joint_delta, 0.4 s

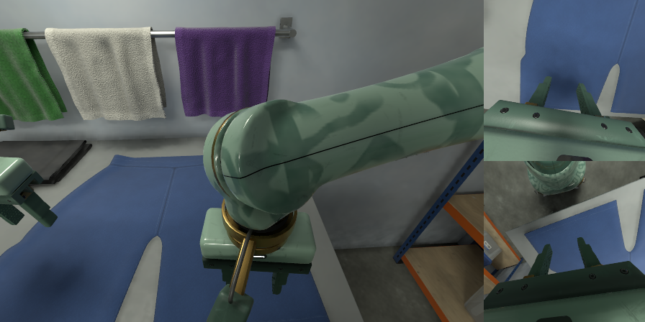R joints 127 12 -97 120 136 -93 131, 351 5 943, 0 0 -100, -3 100 0, 50. L joints 67 80 -36 126 138 -129 90, 419 379 949, 12 0 -99, 2 -100 0, 50. Torso joints 211. Base. Head 5 38. Camera 210 8 1256, 79 7 -62, 9 -100 0

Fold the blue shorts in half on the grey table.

R487536490528479501485500 L570338422456400464591500 B500500500 E500500
